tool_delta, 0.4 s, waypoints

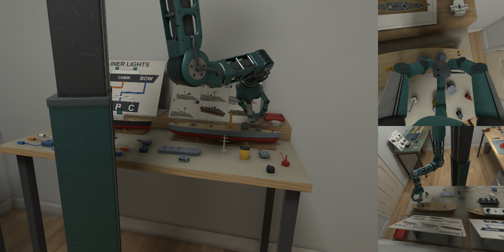R 259 194 913, 34 87 35, 61 7 -79, 33, tips 0 -24 152, 21 12 151, -22 13 152. Base. Camera 322, 1 26 97, 100 -2 0

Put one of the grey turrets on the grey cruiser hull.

R514498533496451486485t500512495i484492492m517488491 B500500500
